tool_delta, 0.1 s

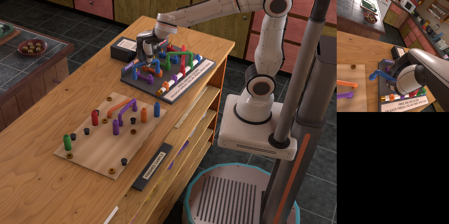R -52 1030 1523, -1 100 0, -46 -1 89, 10, tips 21 52 176, 33 82 178, 9 83 177, -14 60 80, -31 59 72. Base. Camera 1234, 3 65 76, 100 -5 0

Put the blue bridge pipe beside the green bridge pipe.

R453526495500498507490t503529488i497485494m499487494r500500500l501500500 B500500500
